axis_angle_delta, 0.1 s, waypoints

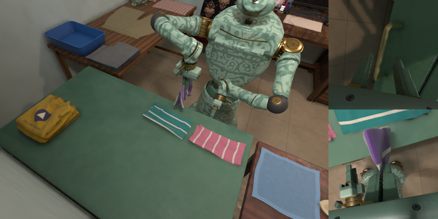R 540 -150 931, 1 0 -100, -6 -100 0, 3. L 460 22 681, 68 1 -74, 74 0 68, 34. Base. Camera 1186 65 1541, -57 -29 -77, -49 87 3

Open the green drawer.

right position: 0.0 0.0 0.0; rotation: -0.68 -0.39 -0.62 0.3; gripper: 0.5
left position: 2.2 0.0 -2.2; rotation: -0.47 0.83 -0.32 0.6; gripper: 3.5
base: -0.1 0.0 0.0
